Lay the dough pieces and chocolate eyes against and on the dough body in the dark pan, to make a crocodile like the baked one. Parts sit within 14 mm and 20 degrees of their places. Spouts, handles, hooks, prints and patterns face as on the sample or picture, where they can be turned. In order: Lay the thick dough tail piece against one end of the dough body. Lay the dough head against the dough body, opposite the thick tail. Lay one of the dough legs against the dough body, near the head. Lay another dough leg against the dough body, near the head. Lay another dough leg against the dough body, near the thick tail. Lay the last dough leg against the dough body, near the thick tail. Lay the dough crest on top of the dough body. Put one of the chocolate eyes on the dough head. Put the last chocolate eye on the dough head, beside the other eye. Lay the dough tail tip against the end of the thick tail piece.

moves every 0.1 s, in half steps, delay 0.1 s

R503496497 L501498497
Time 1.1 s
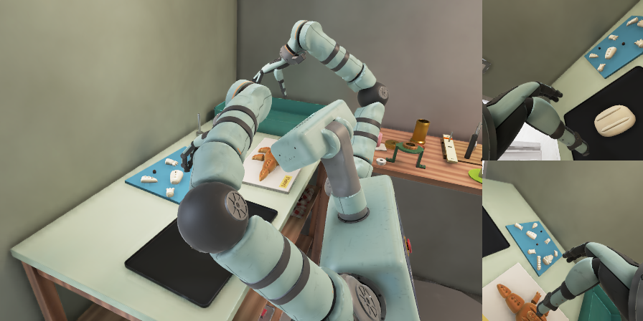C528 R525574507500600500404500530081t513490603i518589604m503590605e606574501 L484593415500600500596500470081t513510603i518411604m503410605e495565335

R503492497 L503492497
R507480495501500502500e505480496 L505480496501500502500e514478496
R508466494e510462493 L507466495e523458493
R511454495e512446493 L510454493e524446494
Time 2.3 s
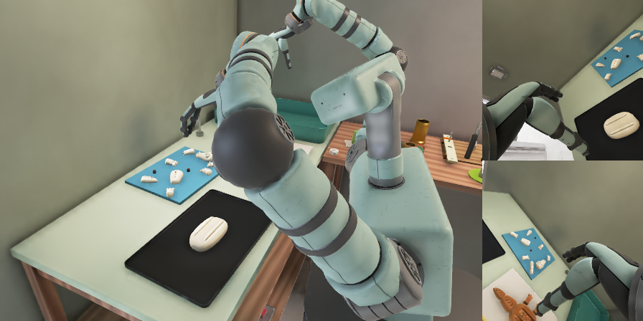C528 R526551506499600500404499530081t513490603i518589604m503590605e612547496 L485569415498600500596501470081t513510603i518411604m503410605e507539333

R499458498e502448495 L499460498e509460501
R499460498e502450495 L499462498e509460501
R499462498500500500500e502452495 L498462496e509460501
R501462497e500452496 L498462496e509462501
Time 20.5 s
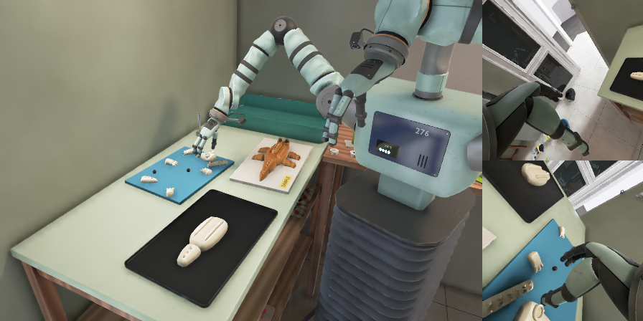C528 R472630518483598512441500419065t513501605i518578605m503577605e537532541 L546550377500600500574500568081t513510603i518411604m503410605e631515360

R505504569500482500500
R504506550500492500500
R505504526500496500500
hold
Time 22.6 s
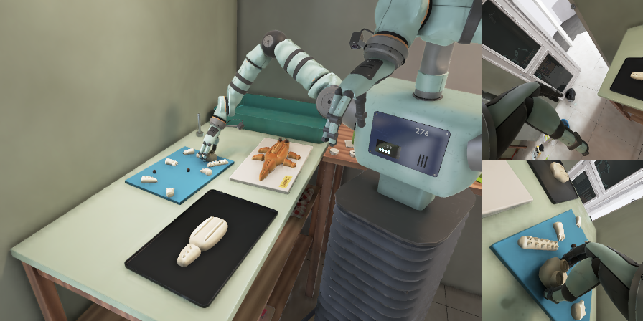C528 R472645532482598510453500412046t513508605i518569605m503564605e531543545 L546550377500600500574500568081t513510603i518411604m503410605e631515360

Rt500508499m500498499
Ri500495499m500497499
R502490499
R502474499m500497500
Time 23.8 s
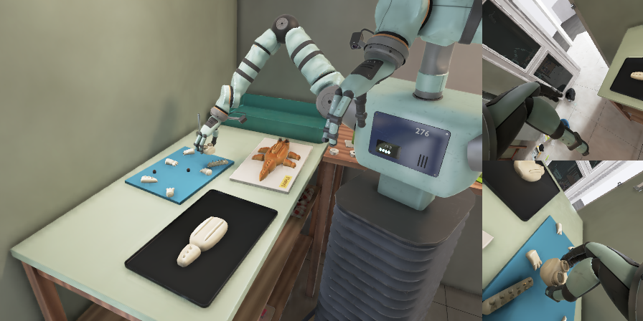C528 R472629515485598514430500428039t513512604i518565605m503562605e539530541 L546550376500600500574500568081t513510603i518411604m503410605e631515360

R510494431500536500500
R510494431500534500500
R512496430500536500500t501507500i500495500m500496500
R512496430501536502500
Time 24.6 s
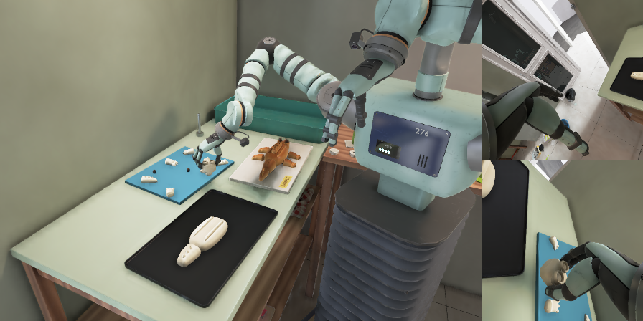C528 R478629482496598520402500480037t513513605i518564606m503561605e523552542 L546550377500600500574500568081t513510603i518411604m503410605e631515360

R523496436500536500500
R525496435501536502500
R527496435501536502500
R529498434502538499500
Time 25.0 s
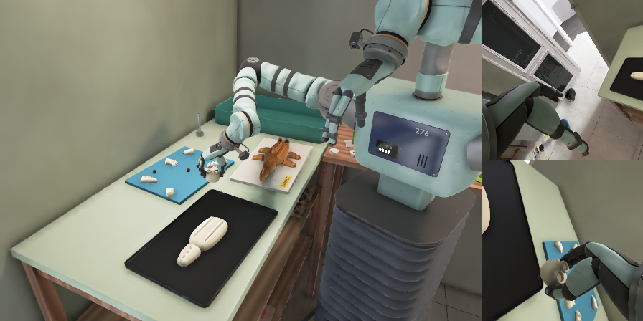C528 R483629467502598520400500508037t513513605i518564606m503561605e509567530 L546550377500600500574500568081t513510603i518411604m503410605e631515360

R529502436502538499500
R531506435501536502500e463516403
R531510439501532502500e472486403
R529516446500526500500e483442399
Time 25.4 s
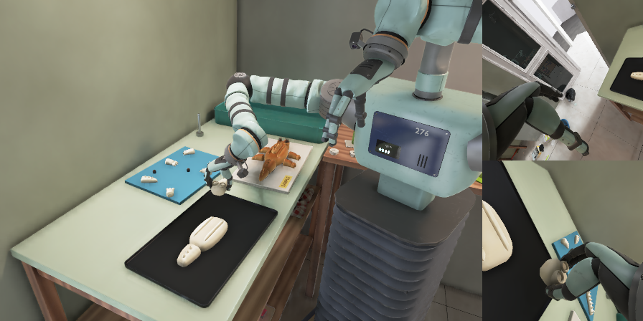C528 R489631453507598520406500534037t513513605i518564606m503561605e501570508 L546550376500600500574500568081t513510603i518411604m503410605e631514360

R528520453500524500500e496404389
R516522467501518502500e505424404
R509530479e506470432
R507524491498502501500e503494462
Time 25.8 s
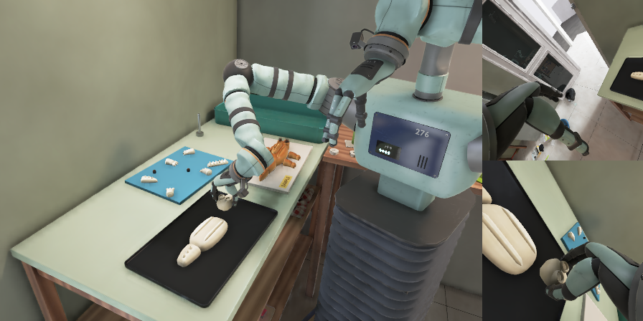C528 R493637445509598519411500546037t513513605i518564606m503561605e501557491 L546550376500600500574500568081t513510603i518411604m503410605e631515360

R504506498
Rt499507499
hold
hold
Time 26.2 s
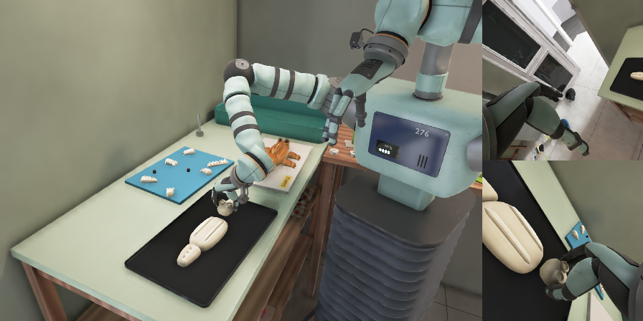C528 R493639444509598518411500546037t513513605i518564606m503561605e501555487 L546550377500600500574500568081t513510603i518411604m503410605e631514360

R503508501
R501522502
R501528502
R503526501
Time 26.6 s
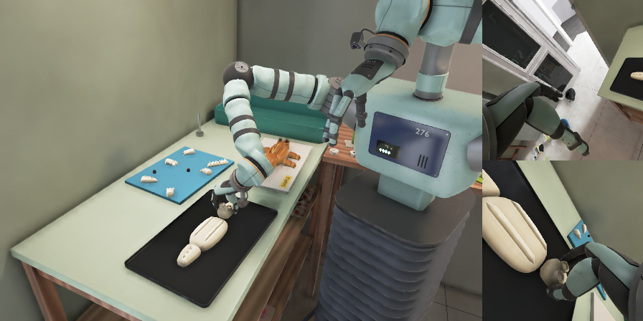C528 R493644444509598518411500546037t512513604i518564606m503561605e501558486 L546550376500600500574500568081t513510603i518411604m503410605e631515360

R503520501
R503512501500500500500
R503504501
hold
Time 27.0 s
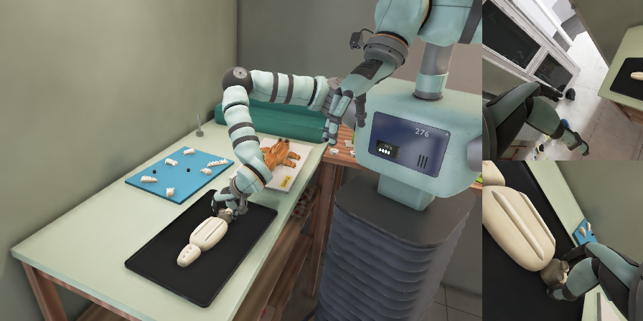C528 R493647444509598518411500546036t512513604i518564606m503561605e500561485 L546550376500600500574500568081t513510603i518411604m503410605e631514360

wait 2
R503500501t500503500i500498500m500499500
Rt500501500i500499500
Rt500499500i500501500m500501500
Rt500499500i500502500m500502500
Rt500498500i500503500m500503500
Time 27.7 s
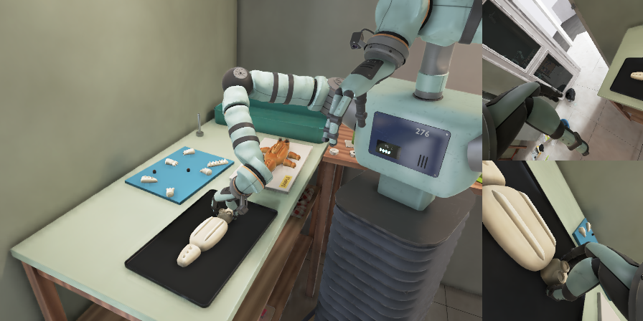C528 R493647445509598518411500546039t512512604i518564606m503562605e500561485 L546550376500600500574500568081t513510603i518411604m503410605e631515360

Rt500498500i500503500m500503500
Rt500493500i500508500m500509500
Ri500508500
Rt501496500i500508500
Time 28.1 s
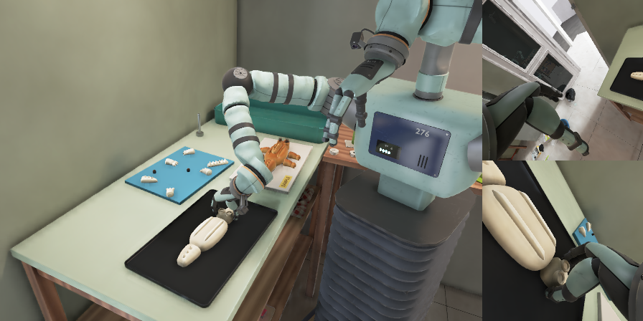C528 R493648444509598518411500546045t512509604i518567606m503566605e500561485 L546550376500600500574500568081t513510603i518411604m503410605e631515360

Rt501500500i500505499
R503488501
R503466501t500502500
R499446507500502500500i500498500
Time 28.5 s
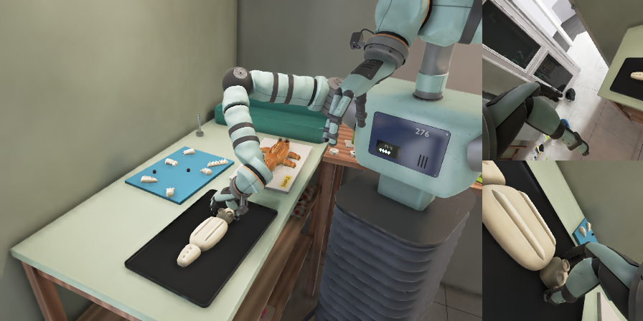C528 R493647445509598518411500546055t513506604i518575605m503572605e501560485 L546550376500600500574500568081t513510603i518411604m503410605e631515360

R490432528500506500500i500497501
R481434553498510501500
R471452580497520503500i500498500
R462472596495526504500
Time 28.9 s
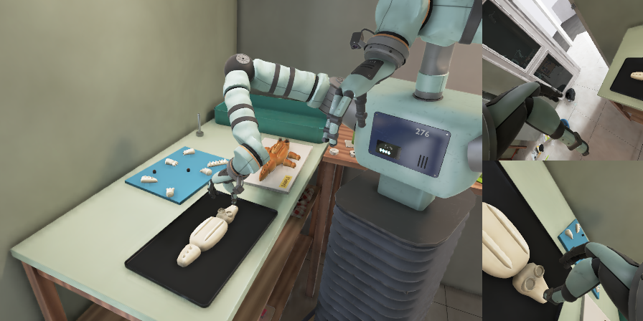C528 R490633453510598516414500552053t513507604i518573606m503572605e503551500 L546550376500600500574500568081t513510603i518411604m503410605e631514360

R460486601495528504500
R461492603497528503500
R460494601498528505500
R462496601498528505500
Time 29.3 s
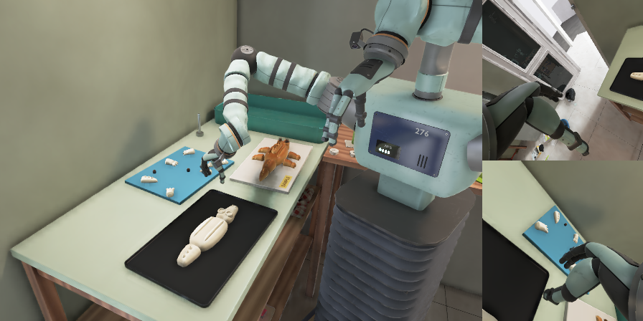C528 R480631476510599510427501569052t513507604i518572605m503572605e509551521 L546550377500600500574500568081t513510603i518411604m503410605e631515360

R464496600496528506500
R463496602496528506500
R461496603498528505500
R462496601499528507500
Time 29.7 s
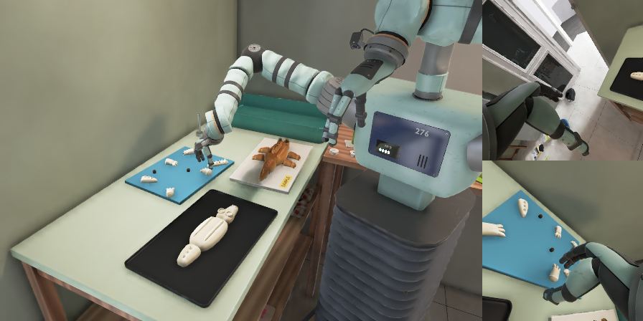C528 R471630498508600505444501583052t513507604i518572605m503572605e516553535 L546550377500600500574500568081t513510603i518411604m503410605e631515360

R461496599499528507500
R462496601499526507500 L504498498
R462498601499526507500
R463500598499526507500
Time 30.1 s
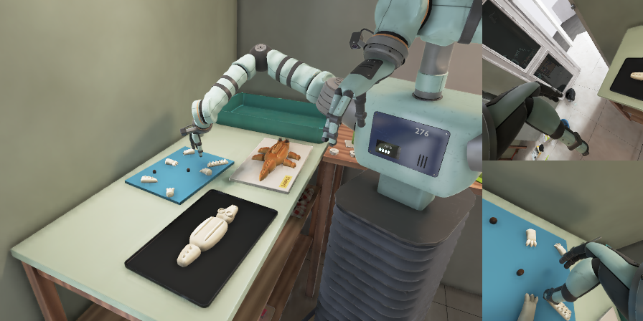C528 R462631521505600501463500593052t513507604i518572605m503572605e521554541 L546550376500600500574500568081t513510603i518411604m503410605e631515360

R465502593499526507500
R468506583500522506500
R476514562502514504500
R486514539502506504500
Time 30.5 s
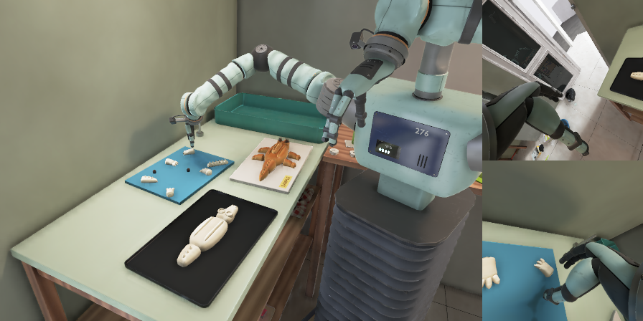C528 R455632539501600500479500598052t513507604i518572605m503572605e521554542 L546550377500600500574500568081t513510603i518411604m503410605e631515360

R494506518
hold
hold
hold
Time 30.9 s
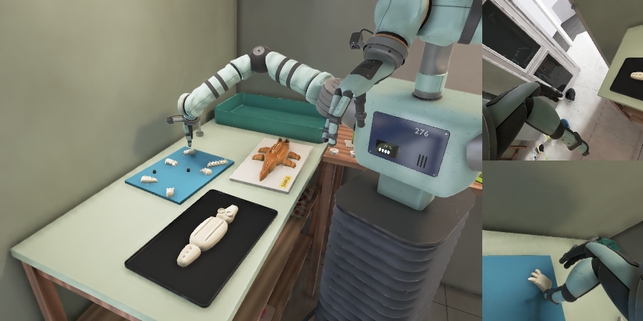C528 R452634545500600501482500598052t513507604i518572605m503572605e520555541 L546550376500600500574500568081t513510603i518411604m503410605e631515360

hold
hold
R503498497
hold
hold
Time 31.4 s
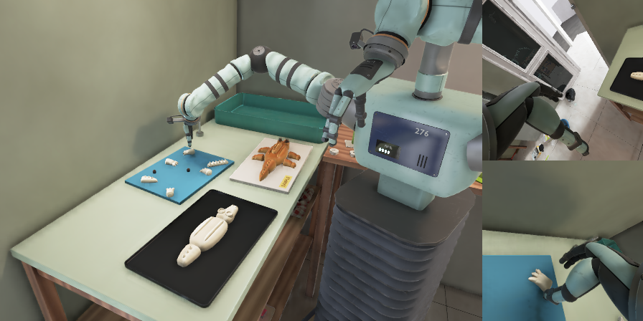C528 R452635544500600501482499598052t513507604i518572605m503572605e520555541 L546550377500600500574500568081t513510603i518411604m503410605e631515360

R502514499t500501500i500498500m500498500
R502532499t500505500i500494500m500495500
R502536499
R502532499498500501500t500505500i500495500m500495500
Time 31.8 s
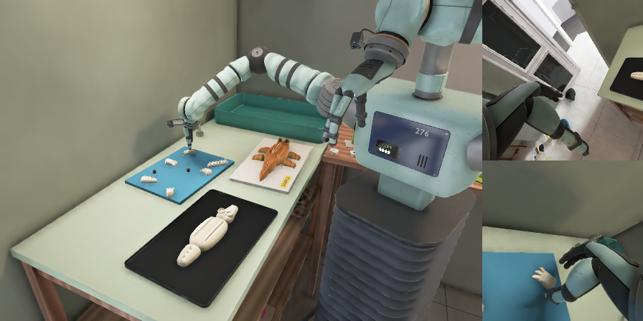C528 R452639544500600501482499598050t513508605i518570605m503570605e518556539 L546550377500600500574500568081t513510603i518411604m503410605e631515360

R503522501t500504500i500495500m500495500
R504514500t500504500i500495500m500495500
R504506500t500504500m500495500
R504498500500500500500t500504500i500495500m500495500
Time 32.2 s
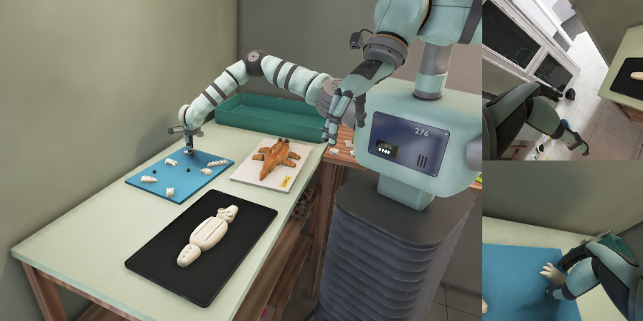C528 R452645544500600500482500598038t513513605i518563605m503564605e516558537 L546550377500600500574500568081t513510603i518411604m503410605e631515360

Rt500504500i500496500m500495500
R502496499t500504500i500496500m500495500
Rt500504500i500496500m500495500
Rt500505500i500496500m500495500
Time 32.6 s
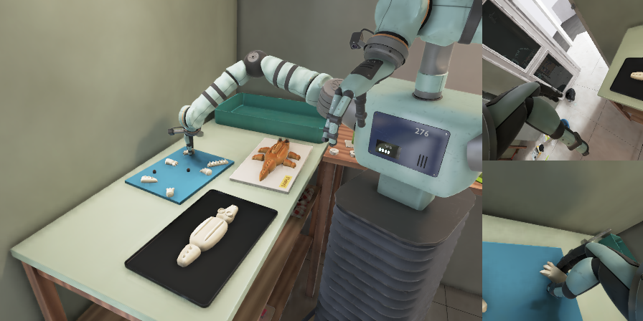C528 R452645544500600500482500598027t513518605i518558605m503557605e516558537 L546550377500600500574500568081t513510603i518411604m503410605e631515360

Rt500505500i500496500m500495500
Rt500505500i500496500m500495500
Rt499500500m500499500
Rt500505499i500498500m500498499
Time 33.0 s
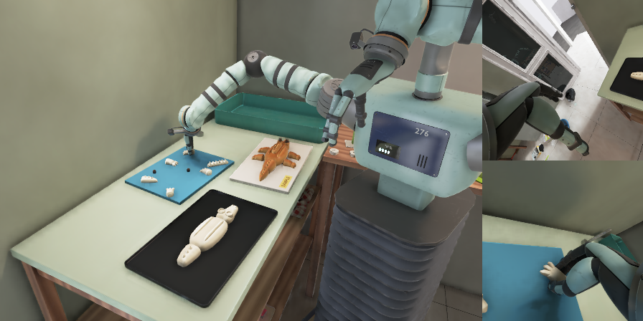C528 R452645544500600500482500598021t513521605i518555605m503554606e516558537 L546550377500600500574500568081t513510603i518411604m503410605e631515360

R502494499t500508498i500497499
R504482498
R506464498t500509498i500496499m501496499
R508444488500498500500
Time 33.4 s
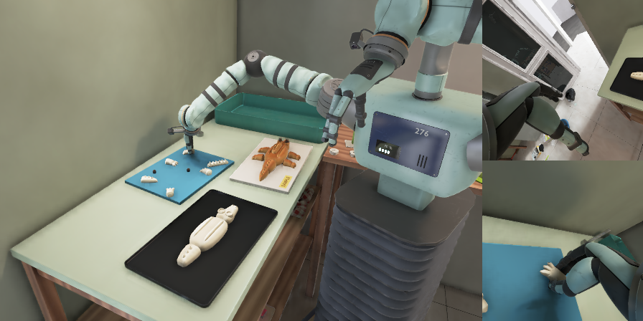C528 R452644544500600500482500598019t513522605i518554605m503554606e517557537 L546550376500600500574500568081t513510603i518411604m503410605e631515360

R513434473500494500500i500495499
R518444455500480500500
R523462441500468500500
R524476438500464500500
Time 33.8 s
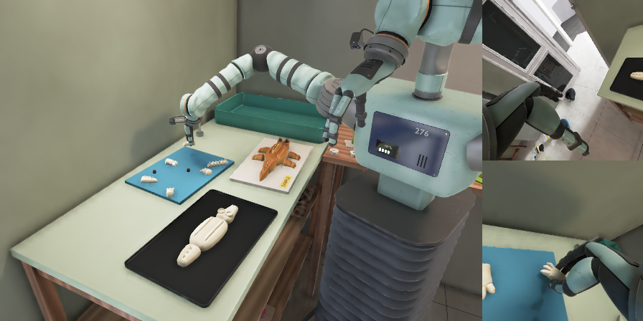C528 R455631536500600500471500596017t513523604i518553605m504553606e523554544 L546550377500600500574500568081t513510603i518411604m503410605e631515360

R522486439500464500500
R523490441500464500500
R525492440499462498500
R525494440499462498500
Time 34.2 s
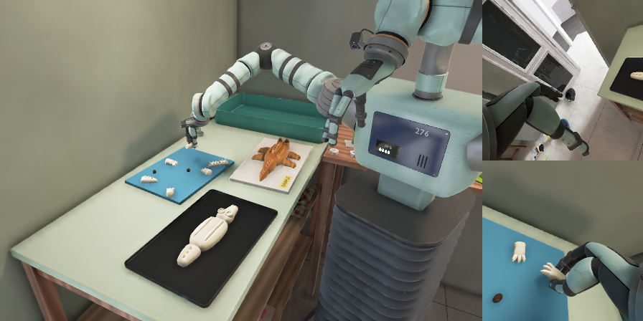C528 R460629523500600501445499584016t513524604i518552605m504552606e526553546 L546550376500600500574500568081t513510603i518411604m503410605e631515360

R525496442500464500500
R523496442500464500500
R523496441498462501500t501506499
R523496441498462501500
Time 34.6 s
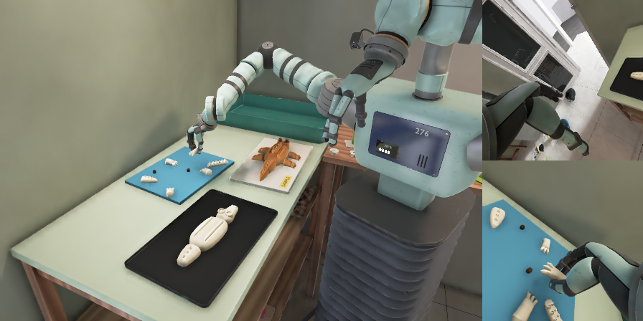C528 R464629511500600501426499567016t513524604i518552605m504552606e526552546 L546550377500600500574500568081t513510603i518411604m503410605e631515360

R525498440499462498500
R525498440499464498500
R525496442500464500500
R525496442498462501500
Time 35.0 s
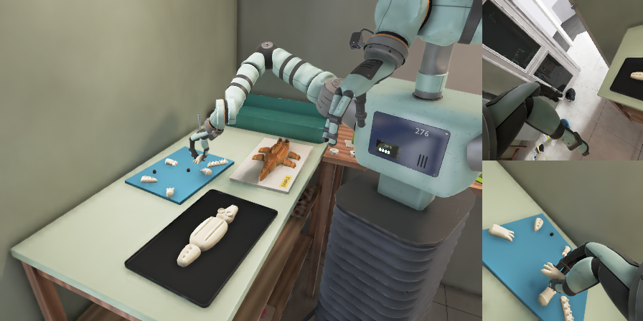C528 R468629498500600501410500543016t513524605i518552605m504552606e525552545 L546550377500600500574500568081t513510603i518411604m503410605e631515360

R525496442498462501500
R525496442500462500500
R527496441499464498500
R527496441499464498500
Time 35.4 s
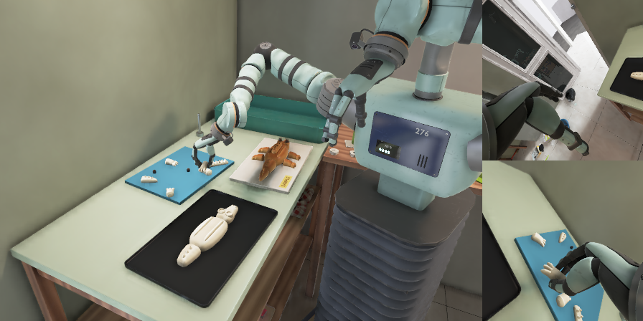C528 R473629484500600501401500515016t513524605i518552605m504552606e523553543 L546550377500600500574500568081t513510603i518411604m503410605e631515360

R525496442498462501500
R525496442498462501500
R527496441500464500500
R527496441500464500500e480496474
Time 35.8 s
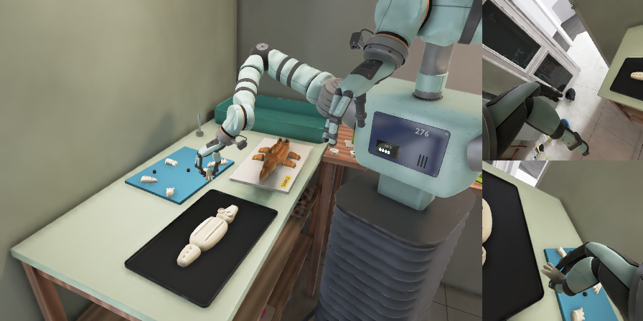C528 R479629469500600500401500483016t513524605i518552605m504552606e519553539 L546550376500600500574500568081t513510603i518411604m503410605e631515360

R527496441498462501500
R527496441498462501500
R528498443499462498500
R526496443499464498500t502507499
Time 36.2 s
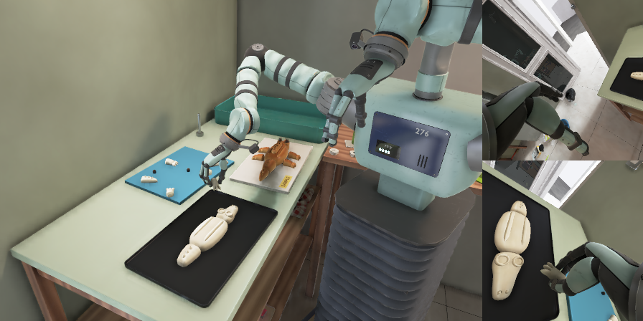C528 R485629456500600500411500455016t513524605i518552605m504552606e515553533 L546550376500600500574500568081t513510603i518411604m503410605e631515360

R527496441500464500500
R527498441500462500500
R528500443498462501500
R528502443498464501500
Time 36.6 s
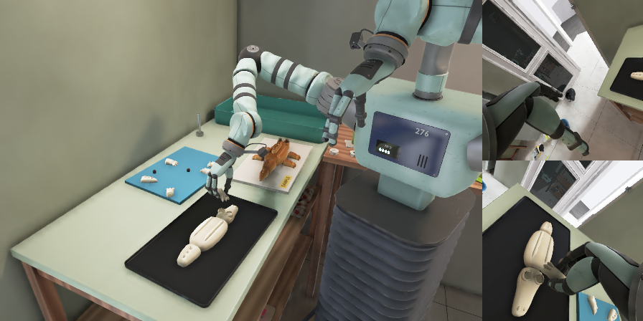C528 R490629443500600501427500432016t515524605i518552605m504552606e510553525 L546550376500600500574500568081t513510603i518411604m503410605e631515360

R528508443500464500500
R529518440499464498500e476504443
R529526440497468499500t500506498
R523534456498480501500
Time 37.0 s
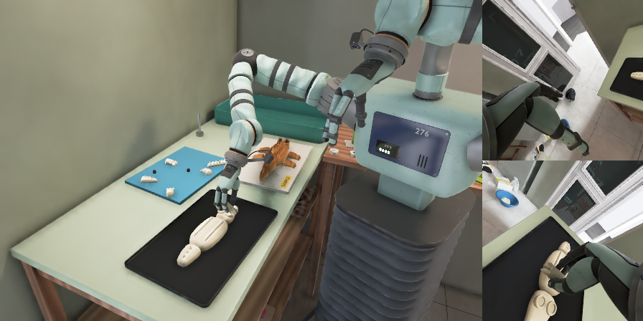C528 R496633430500600500449500414016t515524605i518552605m504552606e505555514 L546550377500600500574500568081t513510603i518411604m503410605e631515360

R515538474
R509524490
hold
hold
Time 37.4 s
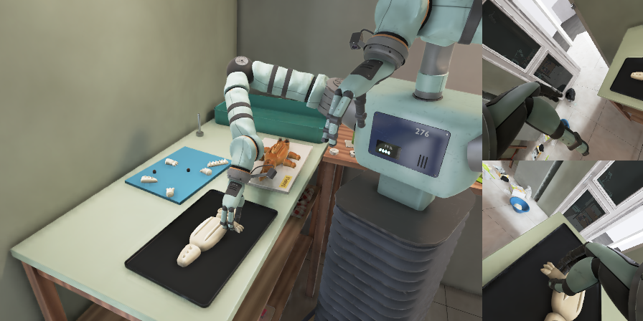C528 R498640424500600500454500411016t515524605i518552605m504552605e503558509 L546550376500600500574500568081t513510603i518411604m503410605e631515360

hold
R502496499
hold
hold
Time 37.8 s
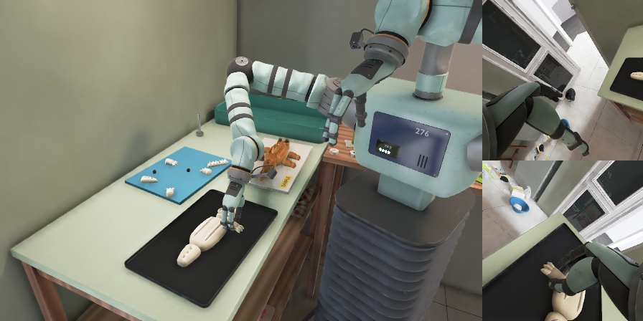C528 R498640425500600500454500411016t515524605i518552605m504552605e503558509 L546550377500600500574500568081t513510603i518411604m503410605e631515360

hold
hold
R502510499t499506499
R502524499
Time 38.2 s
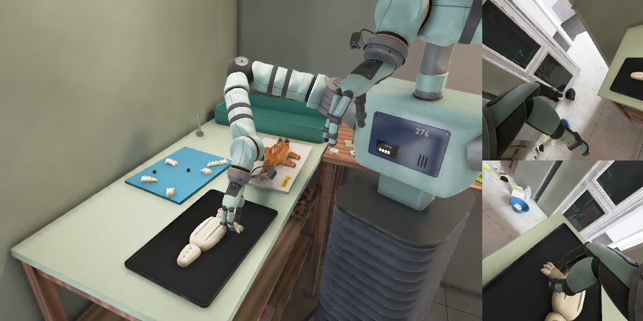C528 R498640424500600500453500411016t514524605i518552605m504552606e503558509 L546550377500600500574500568081t513510603i518411604m503410605e631515360

R502528499
R500526500
R503520501
R504510500
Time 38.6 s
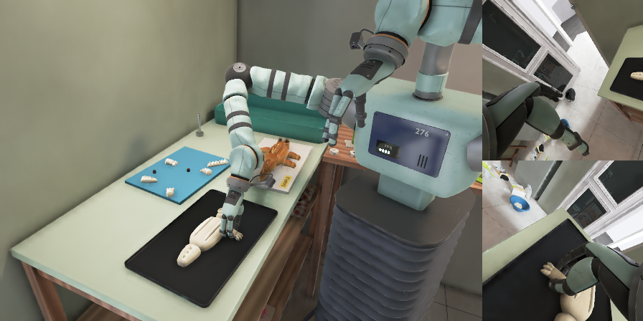C528 R498647424500600500453500412016t514524605i518552605m504552606e502562508 L546550376500600500574500568081t513510603i518411604m503410605e631515360

R503502501
R503500501
hold
hold
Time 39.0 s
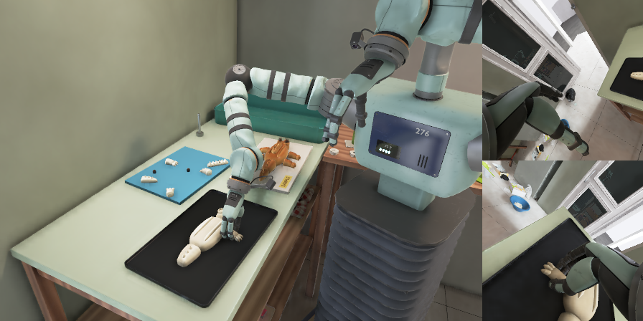C528 R498648424500600500454500411016t513524605i518552605m504552605e501564507 L546550377500600500574500568081t513510603i518411604m503410605e631515360

Rt500505499i500498499m500498499
Rt500502500i500499500m500499500
Rt500499500i500501500m500501500
Rt500498500i500502500m500502500
Rt500498500i500502500m500502500
Rt500497500i500503500m500503500
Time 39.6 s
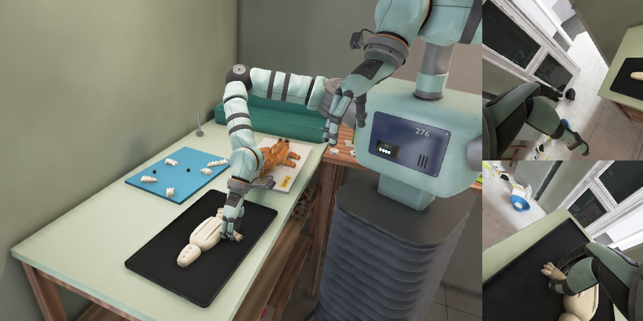C528 R498648424500600500454500411019t513522605i518554605m504553605e501564507 L546550376500600500574500568081t513510603i518411604m503410605e631515360

Rt500494500i500506500m500507500
Rt500487500i500512500m500511500
Rt499486499i500510500m500511499
Rt499487499m500510499
